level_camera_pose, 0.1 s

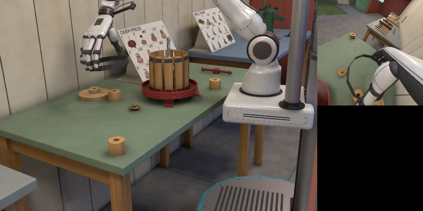R -220 349 1501, 12 99 -3, -44 3 -90, 136, tips 22 -29 167, 31 164 168, 6 164 170, -18 158 168, -40 153 142. Base. Camera 1302, -1 34 94, 100 3 0
R445587625512599497456503410136t500500500i500500500m500500500r500500500l500500500 B500500500

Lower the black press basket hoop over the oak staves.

R457579630514599497463502407136t497505501i499489505m500494502r501496501
